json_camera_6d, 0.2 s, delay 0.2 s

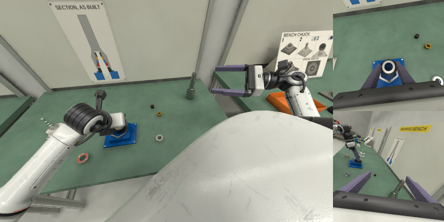R 229 -146 509, -92 -14 37, 30 -85 43, 128. L -227 65 525, -10 18 98, 98 -14 13, 56. Base. Camera 1298, 0 -68 -73
{"right": {"position": [0.229, -0.146, 0.509], "rotation": [-0.256, -0.503, -0.825, 0.302, -0.853, 0.426], "gripper": 0.128}, "left": {"position": [-0.227, 0.065, 0.525], "rotation": [-0.160, -0.974, 0.162, 0.982, -0.139, 0.131], "gripper": 0.056}, "base": [0.000, 0.000, 0.000]}

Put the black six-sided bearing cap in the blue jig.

{"right": {"position": [0.229, -0.146, 0.509], "rotation": [-0.256, -0.503, -0.826, 0.302, -0.853, 0.426], "gripper": 0.128}, "left": {"position": [-0.228, 0.071, 0.520], "rotation": [-0.141, -0.976, 0.164, 0.986, -0.123, 0.115], "gripper": 0.046}, "base": [0.000, 0.000, 0.000]}
